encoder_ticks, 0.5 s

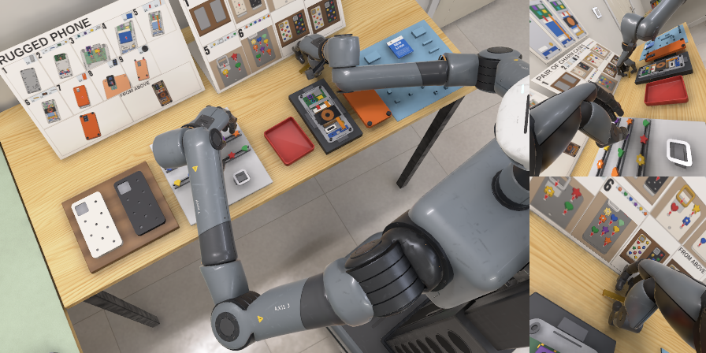R joints 37 36 -54 93 14 -70 70, 640 -118 0, 5 0 -100, 99 -14 5, 9, tips 17 28 108, 26 64 108, 6 44 75, -13 40 66. L joints 19 50 -12 108 84 -70 -31, 560 211 104, 4 -18 -98, -49 86 -17, 21, tips 17 -28 123, 25 -66 125, 6 -65 125, -14 -66 121. Torso joints 630. Base. Camera 62 438 1147, 32 -21 -93, -61 -79 -3
2467,2456,1430,3107,2206,1257,2842,9,17,28,108,26,64,108,6,44,75,-13,40,66,2262,2621,1911,3280,2999,1252,1693,21,17,-28,123,25,-66,125,6,-65,125,-14,-66,121,630,0,0,2048

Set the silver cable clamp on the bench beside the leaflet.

2478,2466,1449,3139,2229,1220,2827,7,17,31,107,26,62,108,6,44,75,-13,40,67,2262,2621,1911,3280,2998,1252,1693,21,17,-29,123,25,-66,125,6,-65,125,-15,-66,121,630,0,0,2048
